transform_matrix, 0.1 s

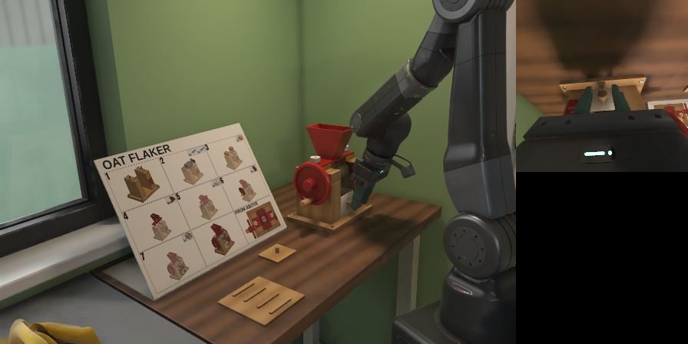R 452 -17 61, 32 13 -94, -38 92 0, 36. Base. Camera -449 699 503, 86 -41 -30, -44 -90 -5
matrix: -0.868 -0.381 0.319 0.452 -0.356 0.925 0.134 -0.017 -0.346 0.003 -0.938 0.061; gripper: 0.036
base: 0.000 0.000 0.000

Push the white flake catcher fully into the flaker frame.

matrix: -0.868 -0.381 0.318 0.451 -0.356 0.925 0.134 -0.018 -0.345 0.003 -0.939 0.067
